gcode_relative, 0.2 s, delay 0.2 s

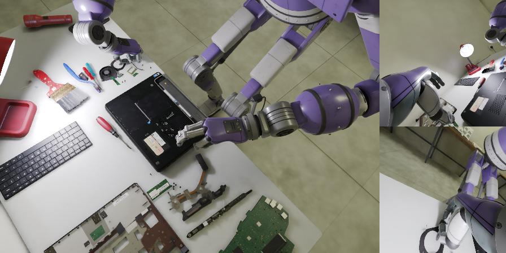R 346 -261 2, 0 0 -100, -97 22 0, 5, tips 18 33 106, 18 61 107, 6 44 74, -10 41 66. L 427 163 150, 53 -30 -79, -69 39 -61, 71, tips 15 -4 125, 24 -89 126, 7 -90 125, -10 -40 66. Base. Camera 655 340 788, -35 -30 -89, -76 65 8

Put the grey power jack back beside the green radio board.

T1 G91 G1 X-0.1 Y-0.2 Z-1.9 A0.0 B0.0 C0.0 S5.3
T2 G91 G1 X0.0 Y0.0 Z0.0 A0.0 B0.0 C0.0 S70.4
